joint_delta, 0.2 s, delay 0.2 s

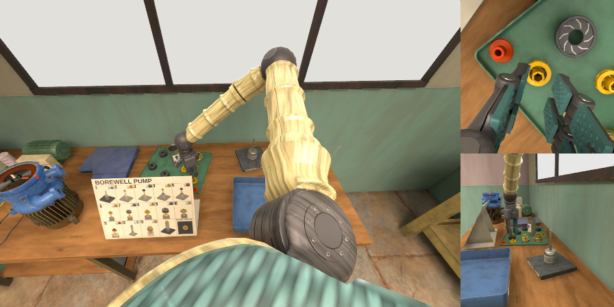R joints 114 62 29 110 88 50 -21, 614 -450 81, -1 0 -100, 90 -44 0, 28. Torso joints 726. Base. Head -55 45. Camera 96 -67 847, 40 -58 -71, -82 -57 0

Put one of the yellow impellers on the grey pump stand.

R454479501477488461529500 B500500500 E500500
